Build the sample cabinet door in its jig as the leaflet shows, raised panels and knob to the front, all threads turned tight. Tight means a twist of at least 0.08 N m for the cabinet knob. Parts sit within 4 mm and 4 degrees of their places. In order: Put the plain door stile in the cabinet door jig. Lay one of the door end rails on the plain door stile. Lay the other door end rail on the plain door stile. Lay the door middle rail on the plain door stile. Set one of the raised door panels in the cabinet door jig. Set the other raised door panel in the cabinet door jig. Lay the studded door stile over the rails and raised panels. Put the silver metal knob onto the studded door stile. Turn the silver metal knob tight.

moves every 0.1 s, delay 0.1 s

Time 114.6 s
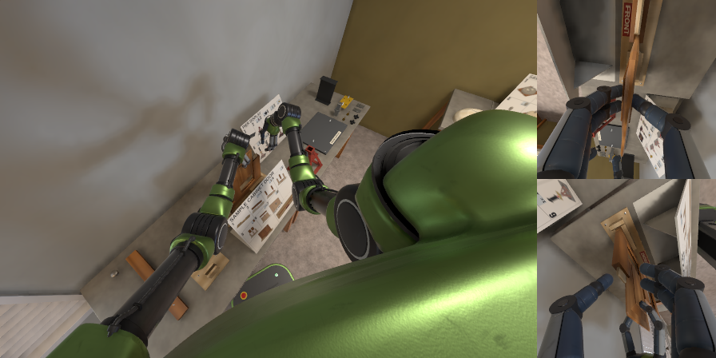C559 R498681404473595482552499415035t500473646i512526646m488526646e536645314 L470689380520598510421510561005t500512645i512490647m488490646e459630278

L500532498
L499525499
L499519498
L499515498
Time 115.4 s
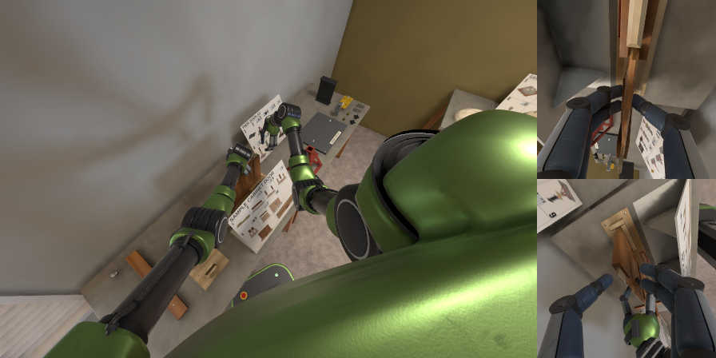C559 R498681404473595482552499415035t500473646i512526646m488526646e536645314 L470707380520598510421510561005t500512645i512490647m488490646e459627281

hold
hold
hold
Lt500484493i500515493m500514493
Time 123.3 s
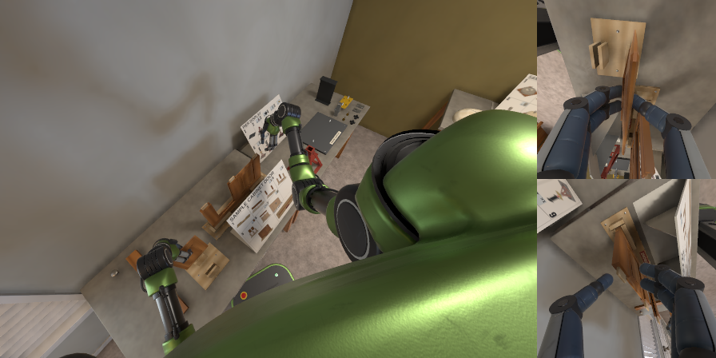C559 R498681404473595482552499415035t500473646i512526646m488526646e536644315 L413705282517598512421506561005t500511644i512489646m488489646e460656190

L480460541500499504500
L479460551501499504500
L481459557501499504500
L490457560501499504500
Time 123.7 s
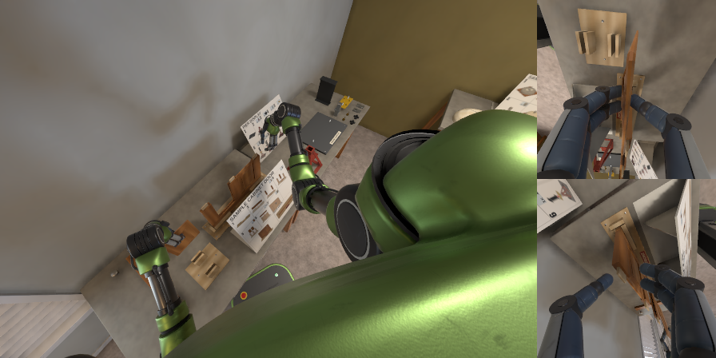C559 R498681404473595482552499415035t500473646i512526646m488526646e536644315 L406691299513598513421502561005t500511644i512489646m488489646e450659206

L501456560501499503500
L515455557502499501500
L526455554503500500500
L533452550504502499500
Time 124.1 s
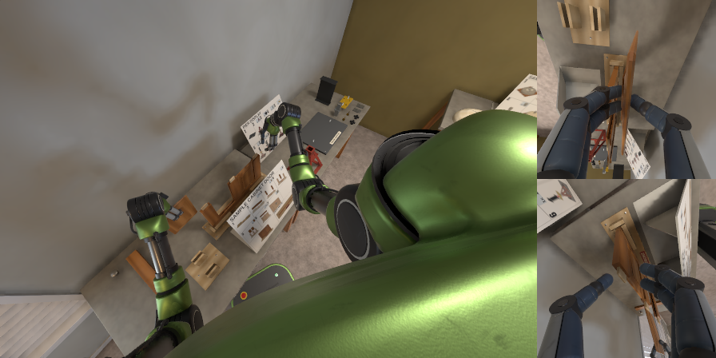C559 R498681404473595482552499415035t500473646i512526646m488526646e536645315 L409676319510598515420499560005t500511644i512489646m488489646e443658225

L537450546504503499500
L539448543503503499500
L540449540502502498500
L543454535500501497500
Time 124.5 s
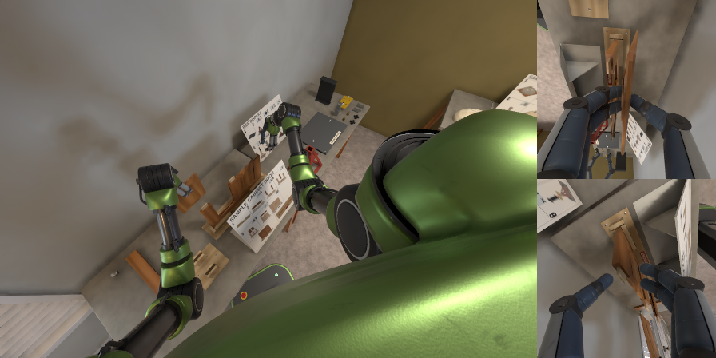C559 R498681404473595482552499415035t500473646i512526646m488526646e536645315 L422659335512598518422498562005t500511644i512489646m488489646e442654243

L545463528498500496500
L544475519496500496500
L540486511496499495500
L530496505496499496500
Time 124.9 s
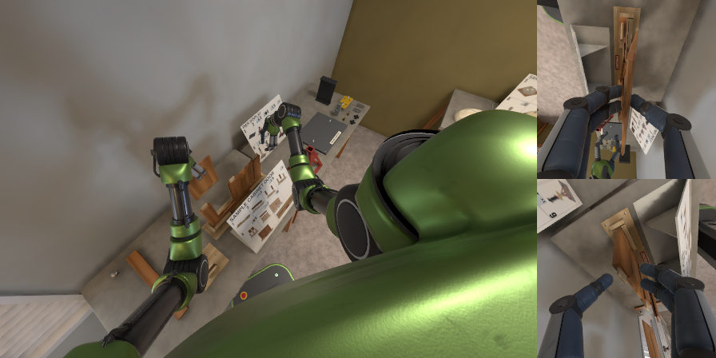C559 R498682404473595482552499415035t500473646i512526646m488526646e536645314 L436650343515598515422503562005t500511644i512489646m488489646e444649254

L520503501
L510504499
hold
L500500498500500499500
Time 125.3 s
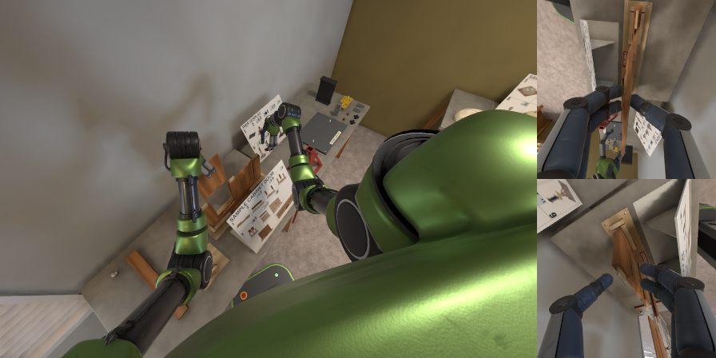C559 R498681404473595482552499415035t500473646i512526646m488526646e536645314 L443650344518598512421507561005t500511644i512489646m488489646e447647257

hold
L499499499
L500500499
L501503498
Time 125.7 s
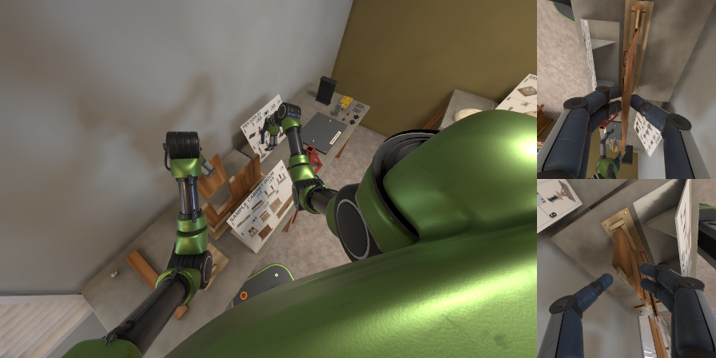C559 R498681404473595482552499415035t500473646i512526646m488526646e536645314 L443651344519597512421507561005t500511644i512489646m488489646e447647257

L501506497
L501508497
L501509497
L501509498501501501500
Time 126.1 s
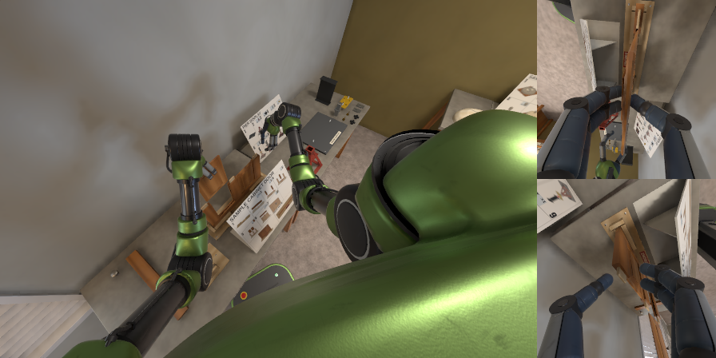C559 R498681404473595482552499415035t500473646i512526646m488526646e536645315 L443653344519598512421508561005t500511644i512489646m488489646e447648256

L501510497
L501511498
L500511498
L500510498t500473484i500525487m500524487
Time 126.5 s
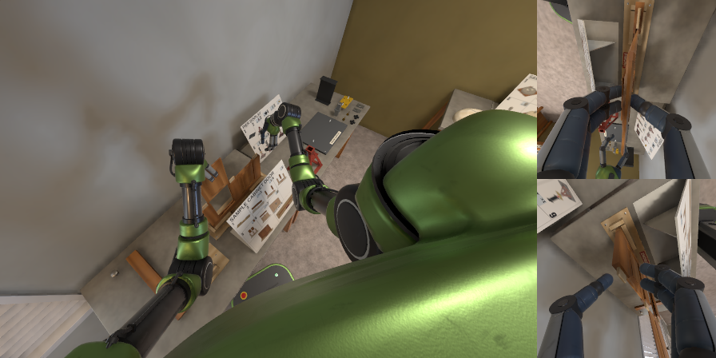C559 R498681404473595482552499415035t500473646i512526646m488526646e536645315 L444657344518598512422506562005t500511644i512489646m488489646e447649253

L499509498
L499509498
L500509498
L500506498
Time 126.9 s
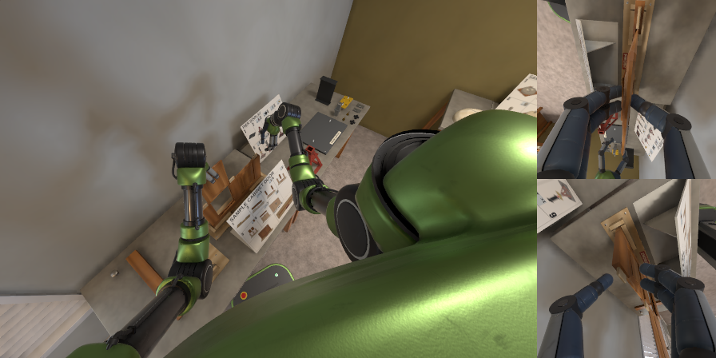C559 R498681404473595482552499415035t500473646i512526646m488526646e536645315 L444660344518598512422506562005t500511644i512489646m488489645e447650252

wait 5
L499499498
hold
hold
L499505498
L499512498499500500500
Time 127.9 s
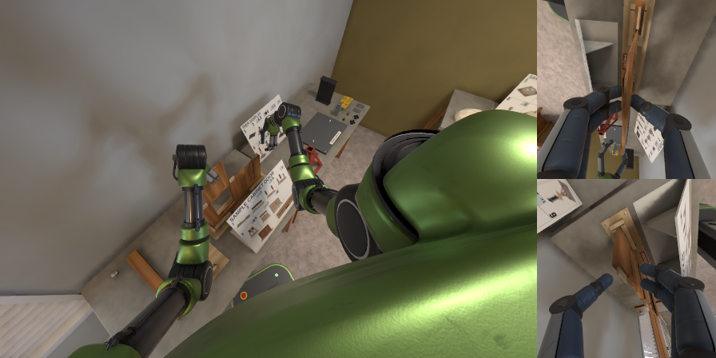C559 R498681404473595482552499415035t500473646i512526646m488526646e536645315 L444662343518598512422506562005t500511644i512489646m488489645e447651251

L498522499499500499500
L497531500498500499500
L497540500499500498500
L497545499
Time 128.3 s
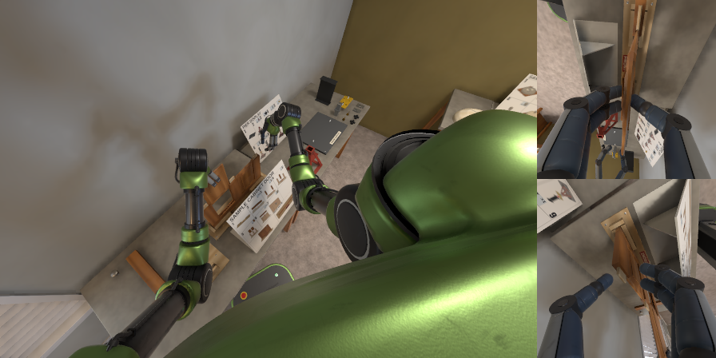C559 R498681404473595482552499415035t500473646i512526646m488526646e536645315 L443670344519598511422508562005t500511644i512489646m488489645e447652248

L498548499
L499549498
L500547498
L500544498
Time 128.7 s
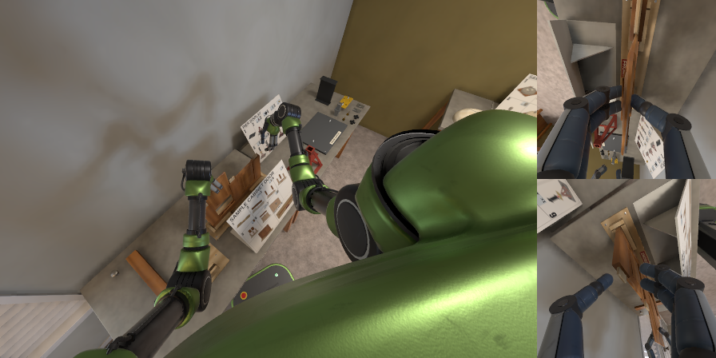C559 R498681404473595482552499415035t500473646i512526646m488526646e536645315 L443685344520597510422509562005t500511644i512489646m488489645e447653244

L500538499
L500533499
L500526498
L500520498
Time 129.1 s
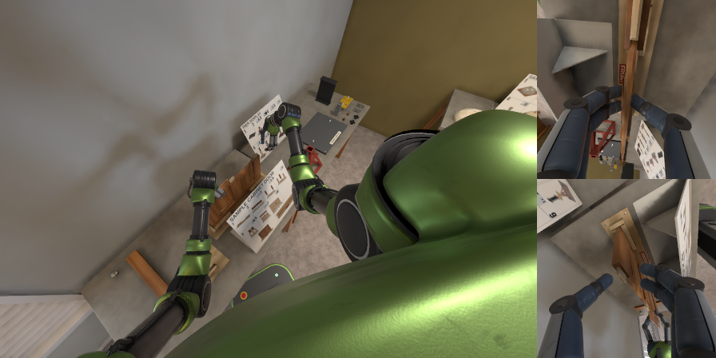C559 R498681404473595482552499415035t500473646i512526646m488526646e536645315 L443699344520597510422509562005t500511644i512489646m488489645e447654241

L499515498
L499512499500500500500
L499510499
L500508499
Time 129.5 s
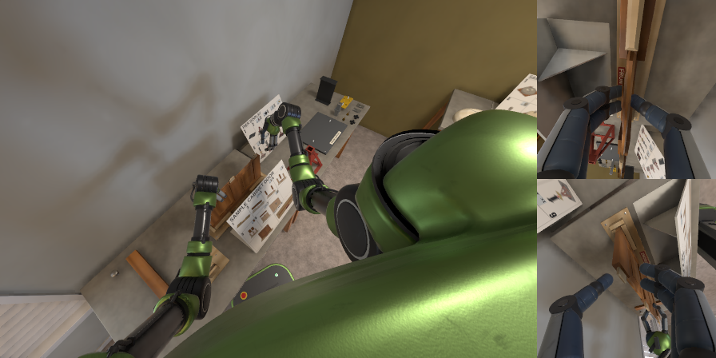C559 R498681404473595482552499415035t500473646i512526646m488526646e536645315 L443706344520597510422509562005t500511644i512489646m488489645e447655241

L500505498
L500502498
hold
hold
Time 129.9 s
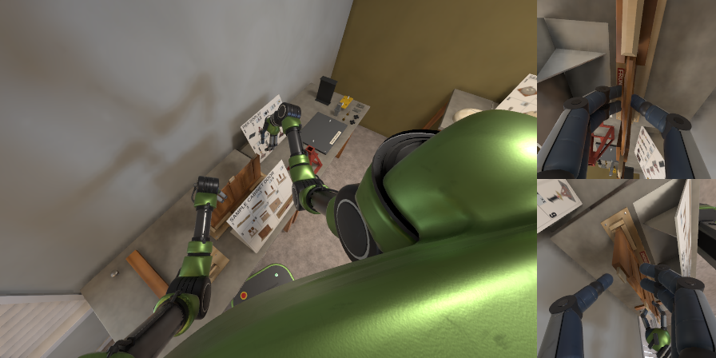C559 R498681404473595482552499415035t500473646i512526646m488526646e536645315 L443708344520597510422509562005t500511644i512489646m488489645e447655241

Lt500486493i500513494m500513494
Lt500501500i500501500m500501500
Lt500501500i500499500m500499500
Lt500502500i500497500m500497500
Lt500503500i500496500m500496500
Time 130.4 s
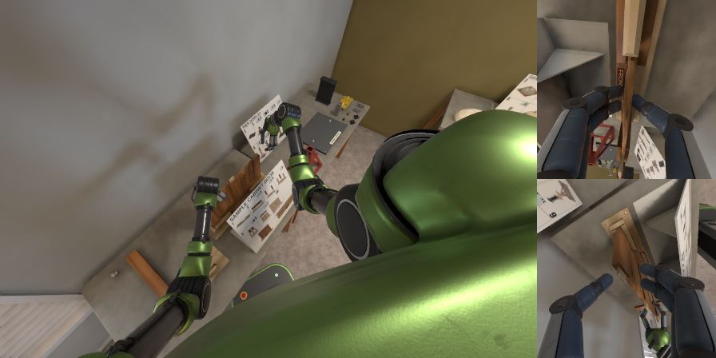C559 R498681404473595482552499415035t500473646i512526646m488526646e536645315 L443708344520597510422509562009t500514644i512487646m488487646e447655241

Lt500508500i500491500m500491500
Lt500513501i500488500m500488500
Lt500510501
Lm500494501
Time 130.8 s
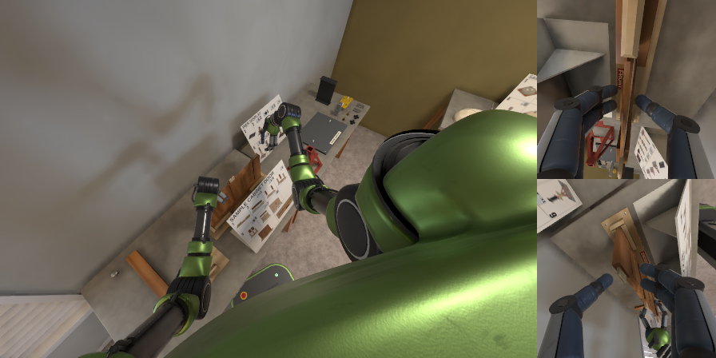C559 R498681404473595482552499415035t500473646i512526646m488526646e536645315 L443708344520597510422509562027t500523645i512478646m488478646e447655240

Li500498501
L500494499
L500485499t500501500
L498473499500499500500
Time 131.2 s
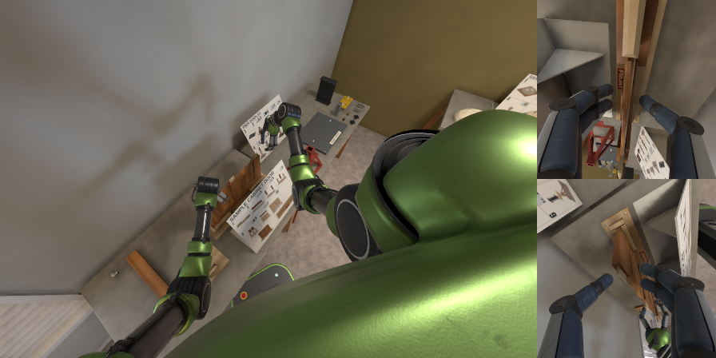C559 R498681404473595482552499415035t500473646i512526646m488526646e536645315 L443707344520597510422509562035t500526645i512474647m488474647e447655241

L495464499500498500500
L486460500500494499500t500509501i500492500m500492500
L473460501499488497500t500517501i500483500m500483500
L456466499498480496500t500521501i500479500m500479500
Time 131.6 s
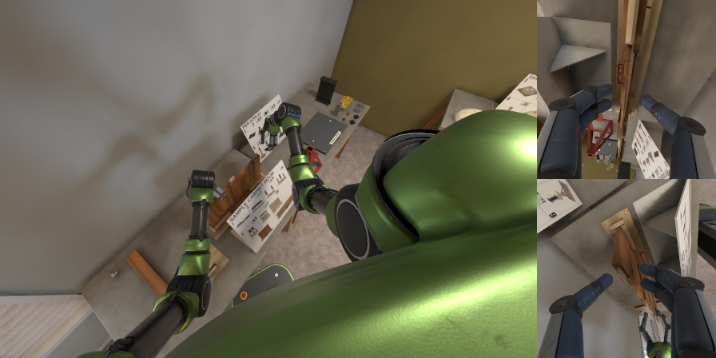C559 R498681404473595482552499415035t500473646i512526646m488526646e536645315 L440696344520597511420510559043t500531646i512471647m488471647e446654242

L441476495498474495500t500515500
L432490487499470497500t500508499
L431506477500470498500
L436520466500471501500
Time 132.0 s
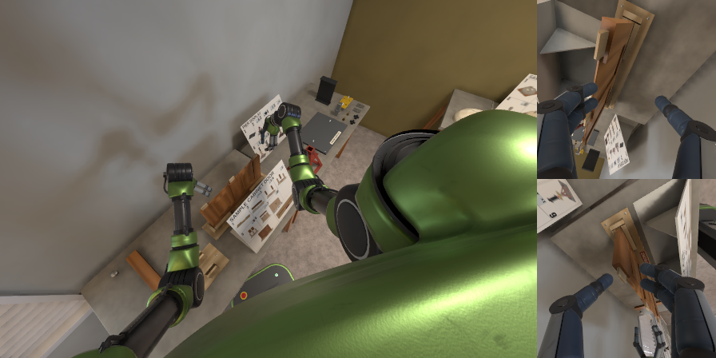C559 R498682404473595482552499415035t500473646i512526646m488526646e536645314 L418689341520596517405515527079t500549646i512453647m488453647e440653244

L443532456500474502500
L452539450499476504500
L458543445499477504500
L463544442498478505500
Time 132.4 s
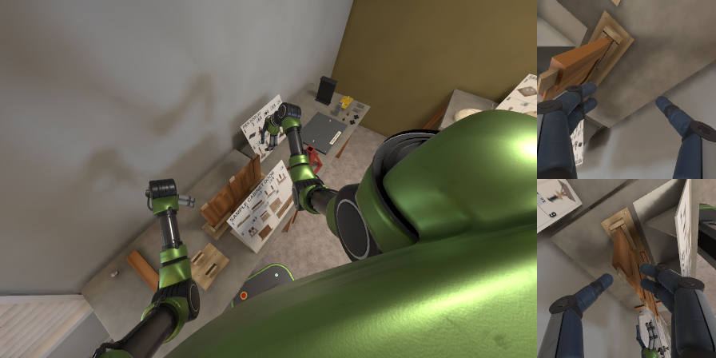C559 R498681404473595482552499415035t500473646i512526646m488526646e536645315 L401699329513597521401513501079t500549645i512453647m488452647e439656237

L465544439498477504500
L465543438498477504500
L465542438498476503500
L465541438498477503500
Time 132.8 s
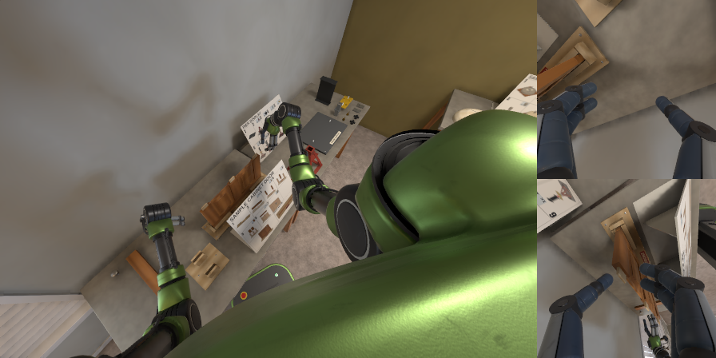C559 R498681404473595482552499415035t500473646i512526646m488526646e536645315 L388715308503598522404509474079t500549645i512453647m488452647e441658224

L464540438499477503500
L465540438499477504500
L465540438499478504500
L466539439499478504500
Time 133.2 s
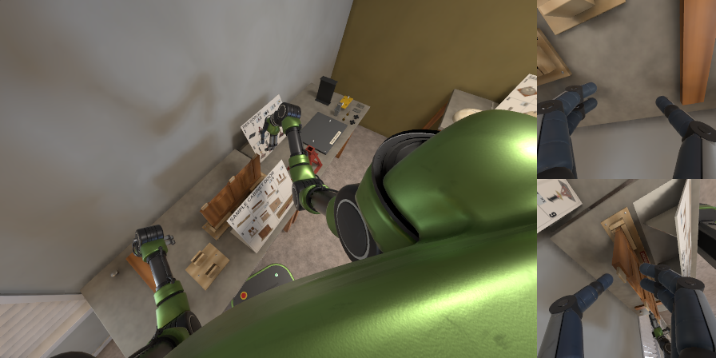C559 R498681404473595482552499415035t500473646i512526646m488526646e536645315 L375729287494598520415506448079t500549645i512453647m488452647e444659217

L467537441499479504500
L471533447499480504500
L476528453499483503500
L481521462499486502500
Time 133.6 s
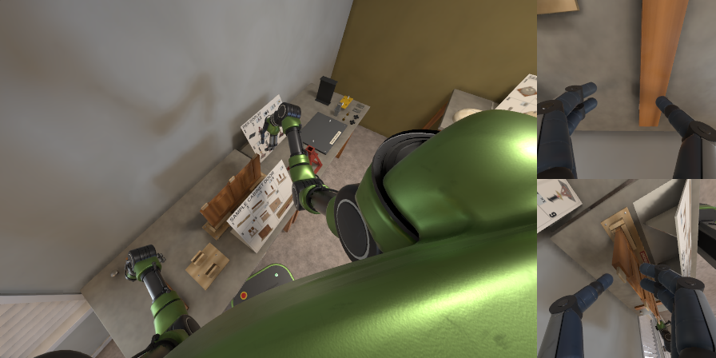C559 R498681404473595482552499415035t500473646i512526646m488526646e536644315 L364742267486598517430502429079t500549645i512453647m488452647e445659215

L485516471499489502500
L490510481499493502500
L495505490
hold
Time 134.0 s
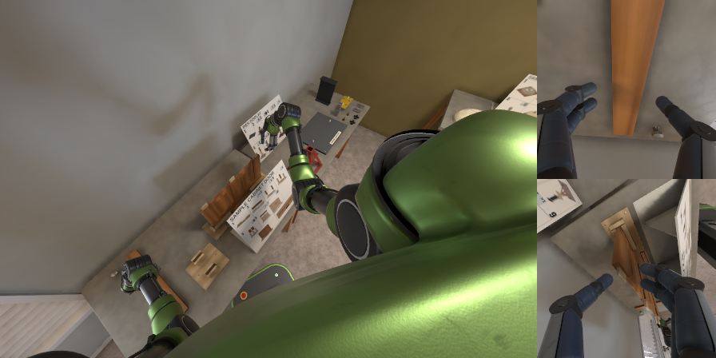C559 R498681404473595482552499415035t500473646i512526646m488526646e536644315 L359748258482597514439500421079t500549645i512453647m488452647e443659215

hold
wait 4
L501500500
hold
hold
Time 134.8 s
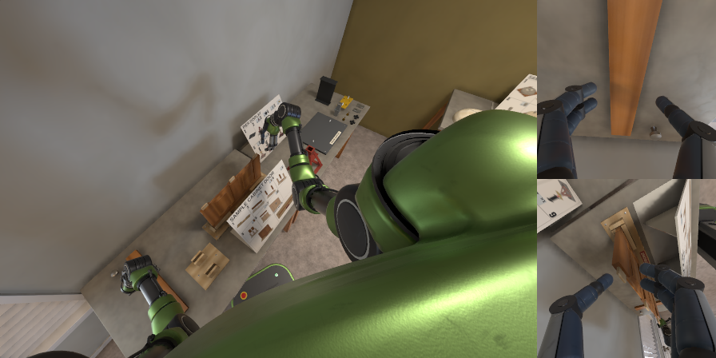C559 R498681404473595482552499415035t500473646i512526646m488526646e536644315 L359748258482597514439500420079t500549645i512453647m488452647e443659215

hold
L501508499
L501517499
L501524499
L501525499t500495500i500503500m500504500
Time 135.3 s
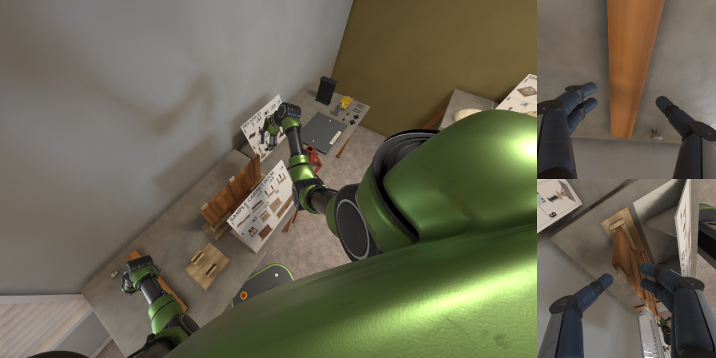C559 R498681404473595482552499415035t500473646i512526646m488526646e536645315 L359751258482597514439500420079t500549645i512453647m488452647e441659217

L500523499i500504500
L500519499t500495500i500504500m500505500
L501512499t500495500i500504500m500505500
Lt500495500i500505500m500505500
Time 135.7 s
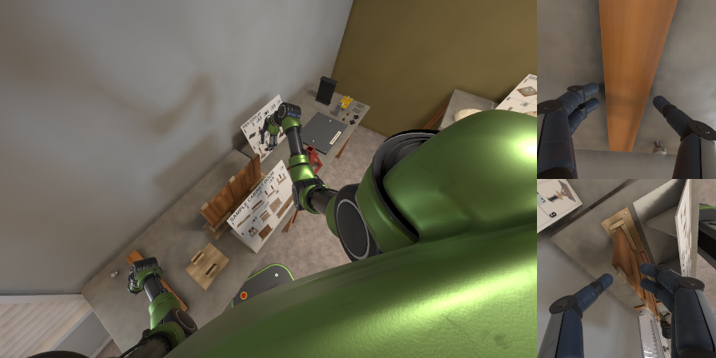C559 R498681404473595482552499415035t500473646i512526646m488526646e536644315 L359759258482597514439500420072t500545645i512456647m488456647e438659219

Lt500495500i500505500m500505500
Lt500495500i500505500m500505500
Lt500495500i500505500m500505500
Lt500495500i500505500m500505500
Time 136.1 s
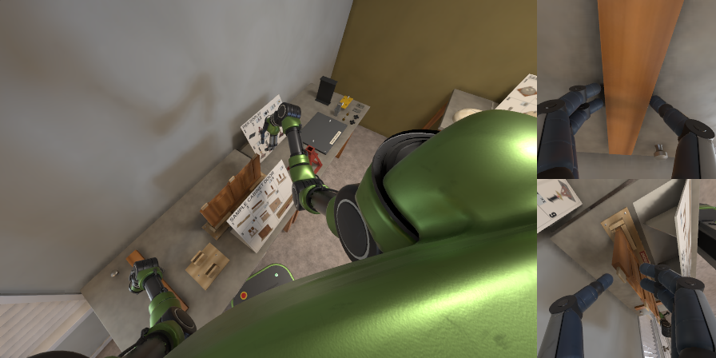C559 R498681404473595482552499415035t500473646i512526646m488526646e536645315 L359760258482597514439500420062t500539645i512458647m488461647e437659219

Lt500500501i500505500m500505500
Lt500501500i500505500m500505500
Li500505500m500500499
Li500505500
Li500505500m500499500
R499498498t500499500i500501500m500501500 L500499498i500505500
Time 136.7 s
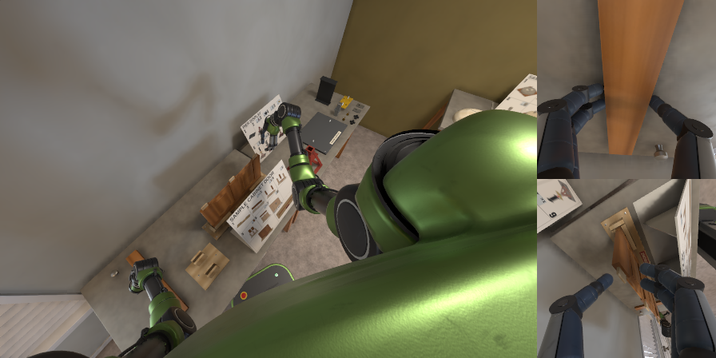C559 R498681404473595482552499415035t500473646i512526646m488526646e536644315 L359760258482597514439500420058t500538646i512462647m488465646e437659219

R491495496499498501500 L500491498500499500500i500505500
R481491492498495502500 L499482499i500505500
R469485488498491502500 L496471500502496502500t500494499i500504499m500505499
R459480484497488502500 L491464500504492505500t500480496i500514497m500515497
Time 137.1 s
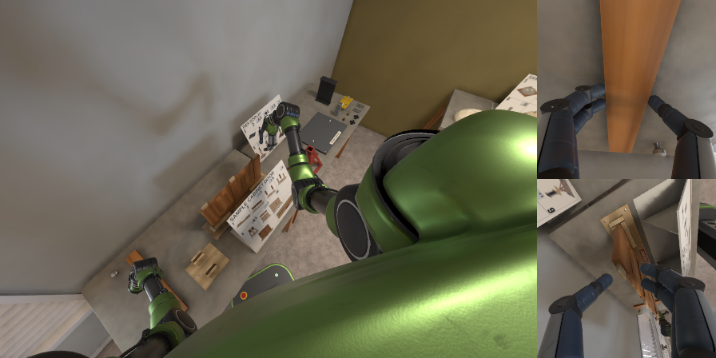C559 R494680403472594480555498417037t500472646i512527646m488526646e534644316 L359756258482597514440500420055t500538645i512466647m488464647e440659218

R448474480497485502500 L485457500507484509500t500467489i500524493m500526493
R440470477496483502500 L478451502511478512500t500466487i500527492m500528492
R433469474497481502500 L474446505515472515500t500504504i500499503m500499503
R429469472497481502500 L473442510518468517500t500510508i500495505m500495505
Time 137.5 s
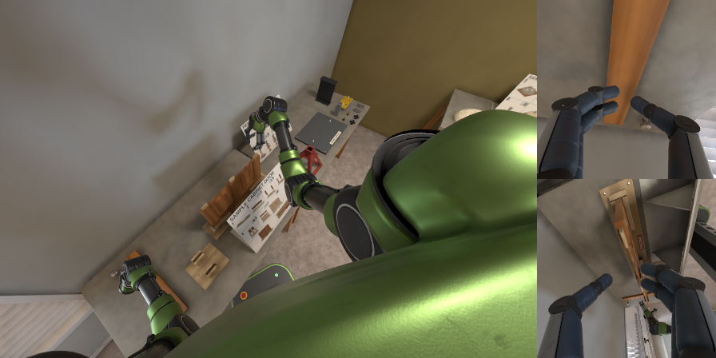C559 R479673397474593473567497426037t500472646i512527646m488527646e529641319 L354743258471594517453502412004t500508637i512487641m488487641e443659215

R427468470498481502500 L477442520520467518500t500511509i500495505m500495505
R428467469498481502500 L483444530522468518500
R428467468499481502500 L493450544523471517500t500497501i500504501m500504501
R430469469499482501500 L504457556524474516500t500495500i500504500m500504500
